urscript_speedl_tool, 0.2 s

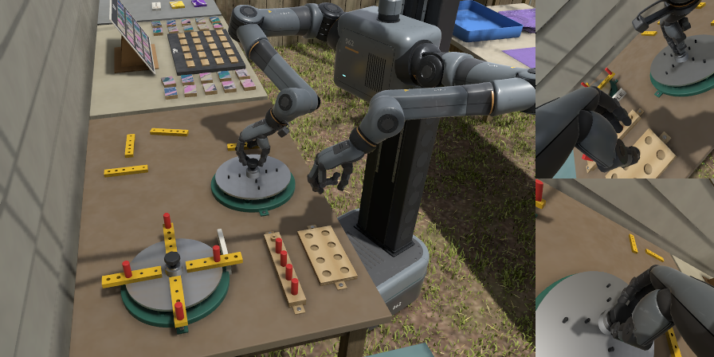R -42 782 1175, -2 100 0, -97 -2 25, 27, tips 17 26 123, 26 70 125, 6 68 125, -14 43 56. L 151 706 953, 0 100 0, 100 0 2, 33, tips 17 -22 124, 26 -72 125, 6 -71 125, -13 -40 66. Base. Camera 871, 0 58 81, 100 0 0

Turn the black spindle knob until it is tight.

speedl(in_tool([0.004, -0.002, 0.006, 0.00, 0.00, 0.00]), a=5) # right
rq_move(178) # right
set_thumb([-0.009, -0.055, 0.010]) # right
set_index([0.000, 0.031, 0.005]) # right
set_middle([0.000, 0.030, 0.005]) # right
set_ring([0.000, 0.000, 0.000]) # right
speedl(in_tool([0.000, 0.000, 0.000, 0.00, 0.00, 0.00]), a=5) # left
rq_move(167) # left
set_thumb([0.000, 0.000, 0.000]) # left
set_index([0.000, 0.000, 0.000]) # left
set_middle([0.000, 0.000, 0.000]) # left
set_ring([0.000, 0.000, 0.000]) # left
set_base([0.000, 0.000, 0.00])
